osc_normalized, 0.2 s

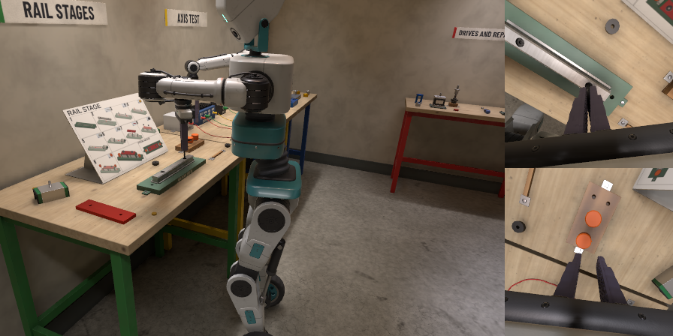R 405 -415 123, 0 0 -100, 100 0 0, 28. L 354 -73 97, 0 0 -100, 45 -89 0, 5. Base. Camera -37 1278 588, 7 -92 -38, -99 -9 5

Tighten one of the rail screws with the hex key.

[0.000, 0.000, 0.000, 0.000, 0.000, 0.000, 0.56, 0.000, 0.000, -0.002, 0.000, 0.000, -0.644, 1.00, 0.000, 0.000, 0.000]
